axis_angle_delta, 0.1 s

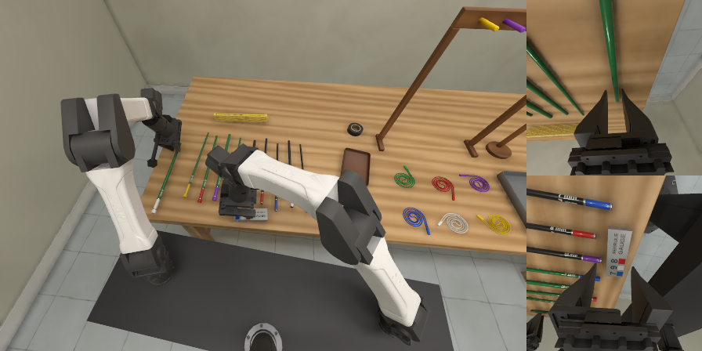R 285 101 862, -3 15 -99, -98 -18 0, 60. L 486 451 826, 37 3 -93, -10 100 -1, 24. Camera 22 13 1492, 52 10 -85, 18 -98 0

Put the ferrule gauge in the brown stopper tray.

right position: -0.1 0.0 -2.0; rotation: -0.97 -0.01 0.24 0.5
left position: -0.9 -0.3 4.0; rotation: 0.38 -0.92 -0.08 0.9
